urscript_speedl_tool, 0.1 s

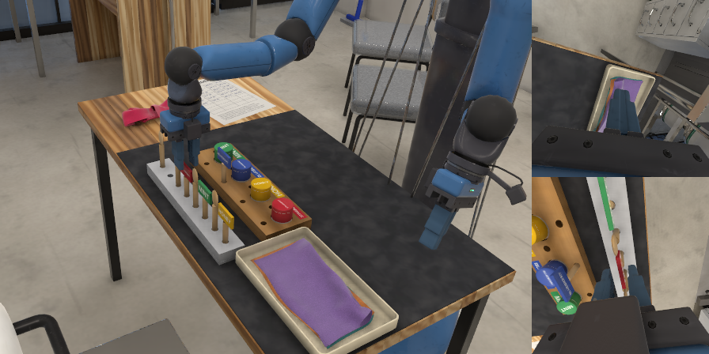R -138 665 1044, 0 100 1, -85 0 -53, 24. L 314 602 731, -30 91 -28, -68 -41 -61, 0. Base. Camera 790, 3 56 83, 100 -6 0

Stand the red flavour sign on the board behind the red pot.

speedl(in_tool([0.000, -0.001, 0.054, -0.03, 0.01, 0.04]), a=5) # right
rq_move(189) # right
speedl(in_tool([0.000, 0.000, 0.000, 0.00, 0.00, 0.00]), a=5) # left
rq_move(255) # left
set_base([0.000, 0.000, 0.00])
